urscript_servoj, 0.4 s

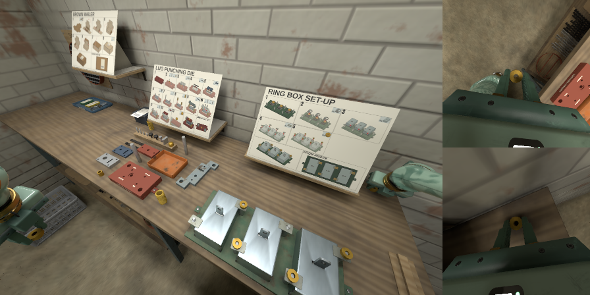R joints 65 72 -91 61 83 -41 -124, 478 -677 18, 38 -32 -87, -66 -75 -1, 24. L joints 95 95 -98 133 108 -112 -25, 305 454 169, 4 25 -97, 99 -17 -1, 26. Torso joints 376. Base. Camera 137 -4 571, 76 -4 -65, -5 -100 0
servoj([1.1298, 1.2515, -1.5828, 1.0686, 1.4475, -0.7102, -2.1602]) # right
rq_move(199) # right
servoj([1.6620, 1.6610, -1.7099, 2.3187, 1.8887, -1.9488, -0.4371]) # left
rq_move(195) # left
set_torso([0.376])
set_base([0.000, 0.000, 0.0000])

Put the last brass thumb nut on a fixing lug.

servoj([1.1786, 1.3592, -1.5622, 1.2515, 1.3984, -0.8141, -2.0525]) # right
rq_move(255) # right
servoj([1.6620, 1.6620, -1.7099, 2.3191, 1.8885, -1.9484, -0.4379]) # left
rq_move(255) # left
set_base([0.000, 0.000, 0.0002])
